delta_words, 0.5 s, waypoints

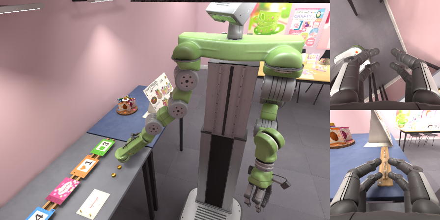R -212 909 1116, 36 17 92, 93 0 -36, 13, tips 18 -14 147, 18 14 146, -18 14 147, -18 -14 146. L 313 705 445, -11 94 -31, -75 -28 -60, 24, tips 19 20 147, 18 -20 146, -18 -20 146, -18 20 146. Base. Camera 952, -2 53 85, 100 4 0

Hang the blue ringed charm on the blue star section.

R right 4 down 1 away 9 tipaway 0 close 1t500502500i500499500m500499500r500501500 L right 0 open 1t500500500i500500500m500500500r500500500 B500500500
